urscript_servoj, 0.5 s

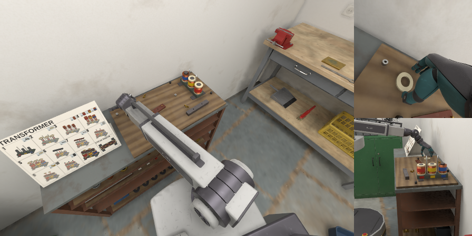R joints -24 79 119 -21 -46 36, 698 255 53, 1 -1 -100, 100 -2 1, 67, tips 15 7 122, 21 89 123, 4 88 123, -13 89 119, -28 89 104. Torso joints 689. Base. Camera 22 149 837, 54 -18 -82, -32 -95 0
servoj([-0.4241, 1.3759, 0.119, -0.3730, -0.8105, 0.6234])
rq_move(73)
set_thumb([0.015, 0.007, 0.122])
set_index([0.021, 0.089, 0.123])
set_middle([0.004, 0.088, 0.123])
set_ring([-0.013, 0.089, 0.119])
set_little([-0.028, 0.089, 0.104])
set_torso([0.689])
set_base([0.000, 0.000, 0.0000])

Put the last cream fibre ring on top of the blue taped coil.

servoj([-0.4331, 1.3491, 0.125, -0.3756, -0.7883, 0.6455])
rq_move(72)
set_index([0.021, 0.088, 0.123])
set_middle([0.004, 0.089, 0.123])
set_base([0.000, 0.000, 0.0002])
